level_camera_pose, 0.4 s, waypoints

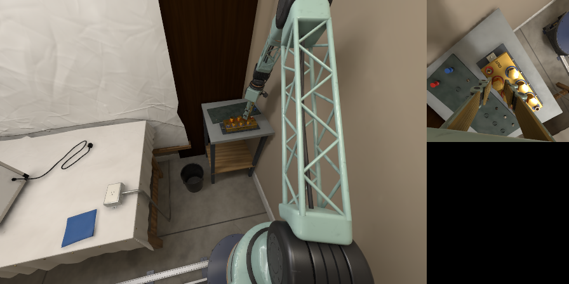R 257 768 916, -8 100 4, -53 -1 -85, 38. Camera 859, 0 77 64, 100 0 0
R564692479492600504447499415038

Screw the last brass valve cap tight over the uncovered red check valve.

R564692480500600500448500415022
